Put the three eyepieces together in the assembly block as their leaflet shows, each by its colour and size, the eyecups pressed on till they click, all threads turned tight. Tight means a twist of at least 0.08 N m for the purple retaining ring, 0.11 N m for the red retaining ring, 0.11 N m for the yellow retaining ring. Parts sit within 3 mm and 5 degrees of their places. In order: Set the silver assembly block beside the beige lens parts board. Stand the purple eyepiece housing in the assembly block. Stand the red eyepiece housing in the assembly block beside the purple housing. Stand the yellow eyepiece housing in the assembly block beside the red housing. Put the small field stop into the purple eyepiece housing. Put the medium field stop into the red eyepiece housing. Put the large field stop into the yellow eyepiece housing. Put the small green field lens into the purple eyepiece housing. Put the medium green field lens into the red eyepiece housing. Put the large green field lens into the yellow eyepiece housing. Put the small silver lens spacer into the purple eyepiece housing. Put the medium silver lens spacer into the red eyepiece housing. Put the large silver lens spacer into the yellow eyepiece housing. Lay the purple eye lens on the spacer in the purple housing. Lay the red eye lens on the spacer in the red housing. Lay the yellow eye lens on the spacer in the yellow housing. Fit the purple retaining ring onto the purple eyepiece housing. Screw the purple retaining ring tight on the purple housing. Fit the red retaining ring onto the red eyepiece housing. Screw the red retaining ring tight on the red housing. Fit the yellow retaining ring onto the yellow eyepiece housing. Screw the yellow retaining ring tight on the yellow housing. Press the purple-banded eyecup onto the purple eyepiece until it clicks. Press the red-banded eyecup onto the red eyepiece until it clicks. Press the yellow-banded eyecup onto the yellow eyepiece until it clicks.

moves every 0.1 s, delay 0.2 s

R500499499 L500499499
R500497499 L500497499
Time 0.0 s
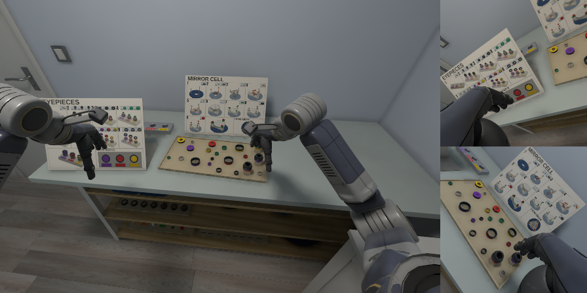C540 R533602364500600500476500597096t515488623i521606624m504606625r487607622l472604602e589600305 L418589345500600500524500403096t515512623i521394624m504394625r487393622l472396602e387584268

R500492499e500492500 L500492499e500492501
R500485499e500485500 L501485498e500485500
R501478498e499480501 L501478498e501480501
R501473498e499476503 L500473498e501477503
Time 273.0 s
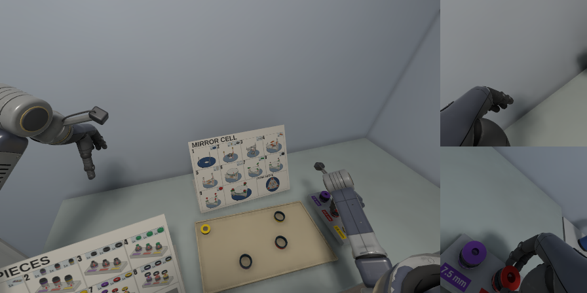C540 R615664358500600501600500510029t515524624i524568626m507569625r490542556l478541551e587625276 L418589345500600500524500403096t515512623i521394624m504394625r487393622l472396602e387584268

R499500499499552500500
R499500499500550500500
R498499499500545500500
R499499499500541500500
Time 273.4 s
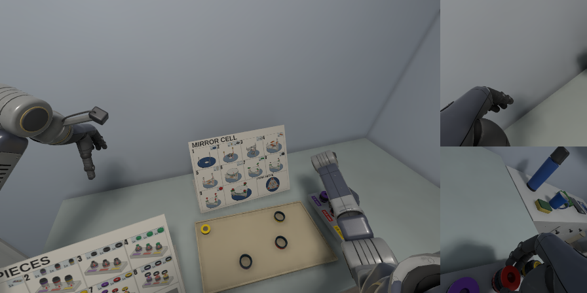C540 R615664358500600501578500437029t515524624i524568626m507569625r490542556l478541551e583615297 L418589345500600500524500403096t515512623i521394624m504394625r487393622l472396602e387584267

R499500499500529500500
R498500499500513501500
hold
hold
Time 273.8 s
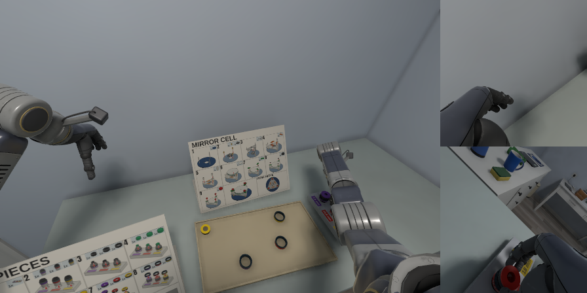C540 R614664358501600500544499410029t516524624i524568626m507569625r490542556l478541551e579604309 L418589345500600500524500403096t515512623i521394624m504394625r487393622l472396602e387584267

Rt502518496r500501500
R499500499t501508498i499494498m500496499
Rt500499500i500501500m500501500r500499500
Rt500498500i500501500m500502500r500499500
Rt500497500i500502500m500503500
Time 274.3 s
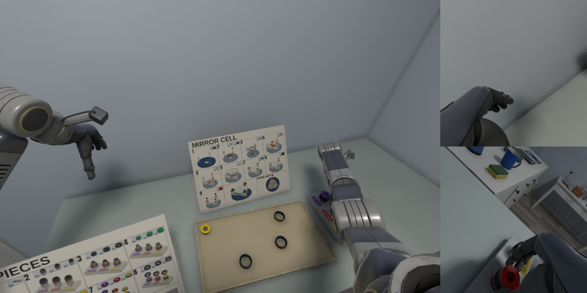C540 R614664358500600500544500410030t516524624i524569626m507569625r490543556l478541551e579604309 L418589345500600500524500403096t515512623i521394624m504394625r487393622l472396602e387584268

Rt500496500i500503500m500503500
Rt499495500i499507499m500505500r500499502l500499501
Rt499497500i499507499r500499504l500499503
Ri499504499m500502500l501497504
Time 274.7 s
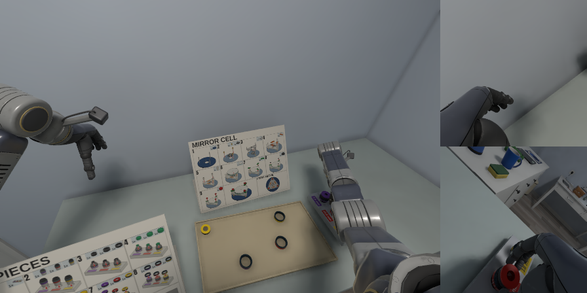C540 R614664358500600500544500410037t516520624i525572626m507573625r490542556l478541551e579604309 L418589345500600500524500403096t515512623i521394624m504394625r487393622l472396602e387584267

Ri499500500r500499506l501499505
Ri500498500
R500498498r500500504l500500503
R500497498r500500502
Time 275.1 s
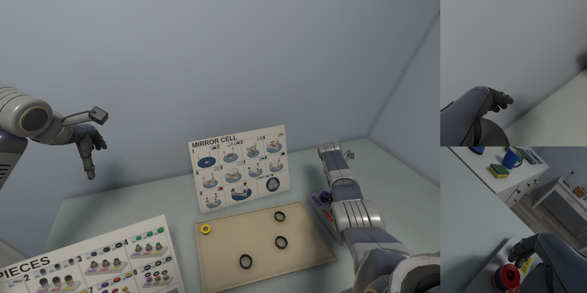C540 R614664358500600500544500410043t515518624i523577625m507576625r491540562l479539556e579604309 L418589345500600500524500403096t515512623i521394624m504394625r487393622l472396602e387584267

R501498499500490500500r500500502l500500502
R501499499500473500500e507524477
R500499498500462499500
R498499498501456500500l500500501
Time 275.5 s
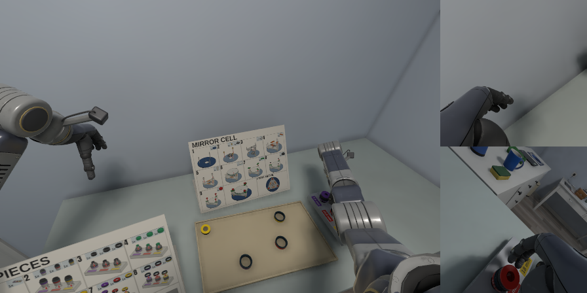C540 R615664358500600500554500416043t515518624i524576625m507576625r491540565l479539558e581609303 L418589345500600500524500403096t515512623i521394624m504394625r487393622l472396602e387584267

R499499499501452500500e511526457
R499499499500449500500
R499499499500448500500
R499499499500449500500e506517454
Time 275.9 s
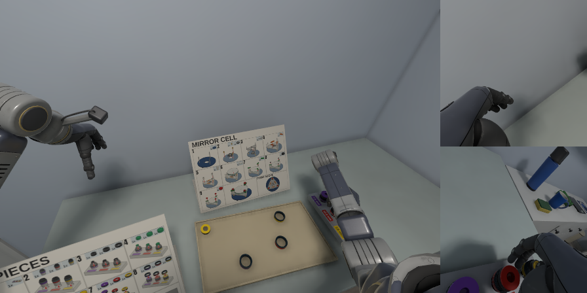C540 R615664358500600500595500470043t515518624i524576625m507576625r491540566l478539559e586622284 L418589345500600500524500403096t515512623i521394624m504394625r487393622l472396602e387584267

R499499499500449500500
R499500499500449500500e505508461
R500499499500449500500
R501499499500449501500
